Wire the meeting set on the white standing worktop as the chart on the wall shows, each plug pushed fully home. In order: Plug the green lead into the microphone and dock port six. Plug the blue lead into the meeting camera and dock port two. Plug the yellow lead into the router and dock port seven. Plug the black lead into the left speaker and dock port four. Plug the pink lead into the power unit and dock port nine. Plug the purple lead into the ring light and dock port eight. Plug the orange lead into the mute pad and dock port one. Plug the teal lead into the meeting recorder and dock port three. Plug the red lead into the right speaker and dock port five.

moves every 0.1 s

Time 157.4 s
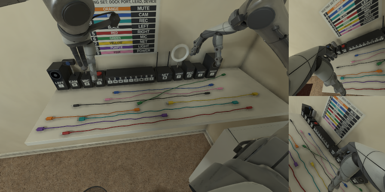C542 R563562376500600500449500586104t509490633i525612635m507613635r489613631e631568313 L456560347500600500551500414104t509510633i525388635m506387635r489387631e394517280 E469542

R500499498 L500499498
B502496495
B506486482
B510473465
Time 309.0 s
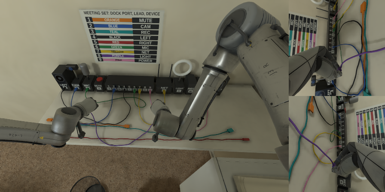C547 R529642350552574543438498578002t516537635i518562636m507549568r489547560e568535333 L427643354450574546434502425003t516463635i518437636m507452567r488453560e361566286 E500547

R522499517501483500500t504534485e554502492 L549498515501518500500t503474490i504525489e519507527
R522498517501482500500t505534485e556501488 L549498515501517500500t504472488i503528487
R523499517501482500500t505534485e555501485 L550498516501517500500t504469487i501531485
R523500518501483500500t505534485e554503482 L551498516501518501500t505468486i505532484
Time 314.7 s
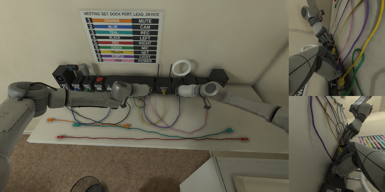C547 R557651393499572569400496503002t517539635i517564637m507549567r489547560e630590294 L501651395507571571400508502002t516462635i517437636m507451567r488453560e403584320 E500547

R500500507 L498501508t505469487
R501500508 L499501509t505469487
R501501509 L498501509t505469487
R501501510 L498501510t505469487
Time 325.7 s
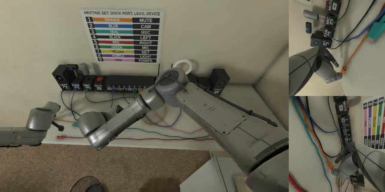C547 R476654343564577507490499600010t515532634i516569636m507547580r489543571e527577325 L371654348436577504494500400010t515468634i517431635m507453580r489457571e353561269 E500547

R501512499e500511496 L501512499
R501509499e499506497 L500508499
Re498504498 L501504499
hold
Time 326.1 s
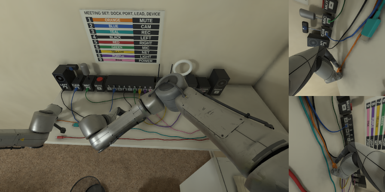C547 R476658344564577507490499599010t515532634i516570636m507547580r489543571e527580324 L371658348436577504494500400010t515468634i516431635m507453580r489457571e354563270 E500547

hold
Ri500499499
Rt500502500i500496499 Lt500498500i500501500
R501501499t501505500i501494500 Lt501495500i500504500
hold
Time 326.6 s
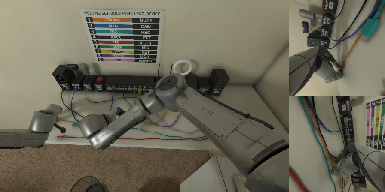C547 R476658344564577507490499599008t516533634i516568636m507547580r489543571e527580324 L371658348436577504494500400009t516468635i516432636m507453580r489457571e354563271 E500547

Rt501506500i501494500 Lt501494500i501505500
Rt501505500i501492499 L501502499t501493500i501505500
Rt501505500i501491499 Lt501493499i500505500
R502502499t500502499i501495499 Lt502491499i501506500
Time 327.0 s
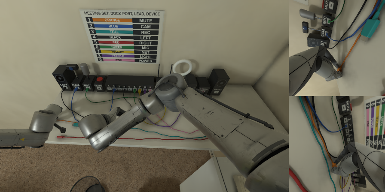C547 R476657344564577507490499599004t516536635i517565637m507547580r489543571e527580324 L371658348436577504494500400005t516466635i517435636m507453580r489457571e354563271 E500547

Rt501513496i502485495m500500498r500500498 Lt502490499i501504500
Rt503525490i505474489m500500496r500500497 Lt502485496i502513496m500500499r500500499
Rt504532486i507467484r500500497 Lt503474490i504523490m500500497r500500497
Rt503531486m500500497r500500497 Lt504465484i506532483m500500496
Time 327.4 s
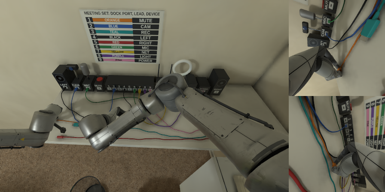C547 R476657344564577507490499599001t516538634i517564636m507547577r489543569e527580324 L371657348436576504494500400003t516464636i517438636m507453579r489457570e353563271 E500547

Rt503531487m500500497r500500497 Lt504465484i506530485r500500497
Rt503530487m500500497r500500497 L501502499t505464484i506530485m500500497r500500497
R501499499t503530487m500500497r500500497 L501499499t505464484m500500497r500500497
R501494498t503530487m500500497r500501497 L501494499t505464485m500500497r500500497
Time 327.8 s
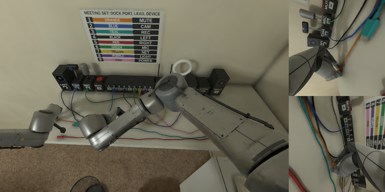C547 R476657344564577507490499599001t516538634i517564636m507548574r489544565e527580324 L371657348436577504494500400002t516464635i517438635m507453575r489457566e354563271 E500547

R501479495t503531487m500500497r500501497 L501480496t504464484m500500497r500499497e497486495
R500464490t502524491i505474489m500500497r500501497e501479506 L502464491t504468487i505528487m500500497r500499497e495474490
R500456485500500500500t502519494i504479492m500500497e496462508 L502455484t503476491i504520492m500500497r500499497e494469485
R499457480t502522492i504476490m500500497r500501498e488449506 L502457479t503475491i503521492m500500497
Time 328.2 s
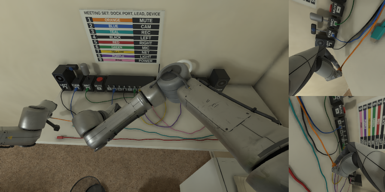C547 R476644339563577508489499599002t516537634i518563636m507548570r489545561e528572326 L372644344436577505493500400002t516463635i520438636m507453571r489455562e352554266 E500547

R498466476t503526490i505473488m500501498r500502499e482453501 L501466477t504472489i503524489m500500497r500499498
R498477476t503528488i501470485 L502478477t504469488i503528487m500499498
R500489486499497499500t504531486i497468483 L505490486500503501500t504467486i506531485m500499498r500498499
R502496497499494499500t504531486i503468484 L510496498500507501500t504465485i506532484m500499499
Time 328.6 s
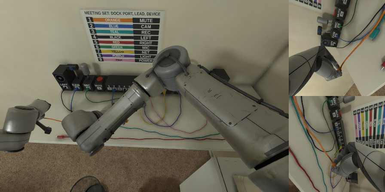C547 R475636333563577509486499599002t516537634i518563636m507549568r489547560e524559328 L373636337436577507490501400002t516463635i517437636m507452568r489454560e350546259 E500547

R504499505500490499500t504528488i504472487 L516499507500512501500t504468487i505529486
R505499507500486500500t503520493i503479492m500500499r500500499 L520499510500516501500t503477492i503521492m500499499
R506499507500484500500t503515495i502484494 L522499510501518501500t502481494i502518493
R506499507500483500500t503517494i502483493 L522499510501518500500t503477492i503521491
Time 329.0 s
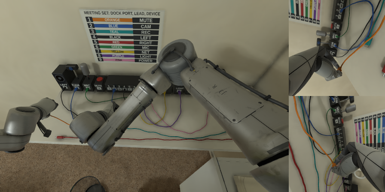C547 R476636336561576522467500594003t516537634i517563636m507549567r489547559e527555329 L381636342438575521468501405003t516463635i517437636m507451567r489453560e350547258 E500547

R506499508500483500500t504520493i504479492 L522499510501518500500t503474491i504524490
R506499510500483500500t504523491i504476490r500500501e515486506 L522499512501519500500t504471488i505527488
R506499511500482501500t504526490i504473489e517484505 L522500513501519500500t504468487i503530486
R507499512500482501500t505529488i502470486 L522500514501519500500t505466485i499533483
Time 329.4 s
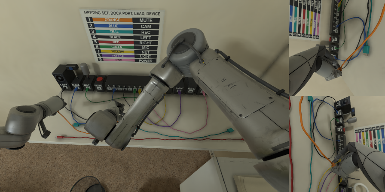C547 R478635342553576537444499583002t516538634i524563637m507549567r489547560e534549331 L390636348445575537445501417002t516462635i518437636m507451567r489453560e350547259 E500547

R507498512500483501500t506531486i498468483 L522500515501519501500t505466485i504533483
R507498512499483500500 L522501515502519501500t505466485i506532484
R507498513499483500500i506469485m500500501 L522501516501519500500t505466485m500500501e502505509
R507498515500483501500 L522502517501519500500t505466485e502505511
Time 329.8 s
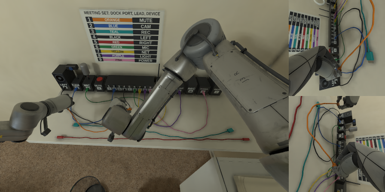C547 R479635348543576548426500567002t516538634i517563636m507549567r489547560e543544333 L399637356456573552425501434002t516462635i517437636m507451567r489453560e351549262 E500547

R507497516500482501500 L521501518501519500500t505466485e503506512
R507497517500482501500 L522502519501519500500t505466485
R507497519500482501500e528492501 L522502521501519500500t505466485
R507497520500483501500e530491501 L522503522501519500500t505467485
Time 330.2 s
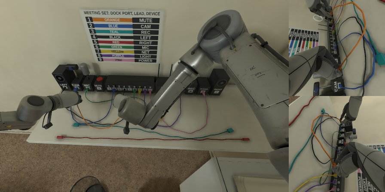C547 R481634355529576558411500546002t516538634i517563636m507549568r489547560e554540334 L408638365471572563410502457002t516462635i517437636m507451568r489453560e352553267 E500547

R508497521500483500500e530493500 L521504523501519501500t505467485
R508497522499483500500e531496499 L521504524501519501500t505467485
R508497524499483501500e531499498 L522504525501519500500t505467485
R508498525499482501500e532504498 L522505526501518500500t505467485
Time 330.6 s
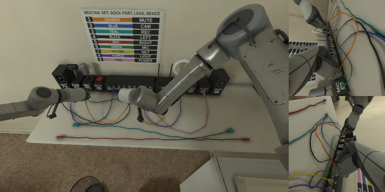C547 R483633365515576563403500522002t516538634i517563636m507549568r489547560e566536333 L417640375489571569401501483002t516462635i517437636m507451568r489453560e354565272 E500547

R508503529500483501500e529511499 L521508529501517500500t505467486
R508507532500486501500e526519499 L519511532501516501500t505467486
R507512529500491501500e516523500 L514516529500511501500t505467486
R504513523500495501500e510525500 L509516524500506500500t505467485
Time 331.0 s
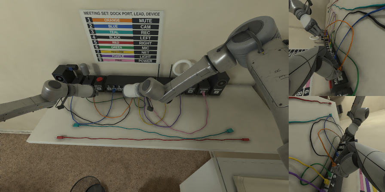C547 R484638377503576565400500505002t516538634i517563636m507549568r489547560e575543332 L424647388502571570400500502002t516462635i517437636m507451568r489453560e362580281 E500547

R502510516e505521500 L504511517501502500500t505467485
R501509510e501517501 L502510510t505467485
R500503507t506528489i506472487 L501504507t504470487i506530486
R501503503t505520493i504479492m500500499r500500499 L501503505t504474490i505526489
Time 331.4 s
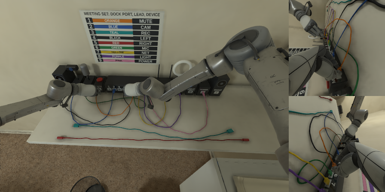C547 R485641382503576565400500504002t516538634i517563636m507549568r489547560e576548333 L425651393503571571400500503002t516462635i517437636m507451568r489453560e366585285 E500547

R502504501t505515495i503485494 Lt503476491i504524490
Rt505515495 L501499501t503483495i503518494m500500499
Rt505515495i502484494 Li500518493
Rt505515495r500500501 Li495519492
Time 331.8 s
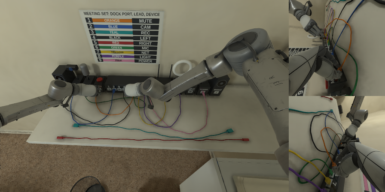C547 R484642382502576565400500504002t516538634i518564636m507549567r489547559e576550333 L425651394502570571400500503003t516463635i518437636m507451567r489453560e367586286 E500547

Rt505514496i502483494m500500501 Li501518493
Rt505514496
Rt505515495
Rt505515495 L501498499500498497500
